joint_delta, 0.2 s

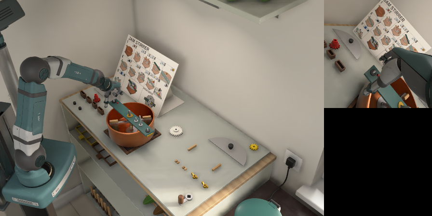R joints -74 16 116 11 5, 192 519 146, -5 2 -100, 35 94 0, 71, tips 16 -11 123, 15 106 124, 6 44 74. Torso joints 624. Base. Camera 836 -791 1270, -22 74 -64, 96 26 -4

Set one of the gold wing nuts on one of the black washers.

R503497503500498494t500510501i500495501m500500500 B500500500
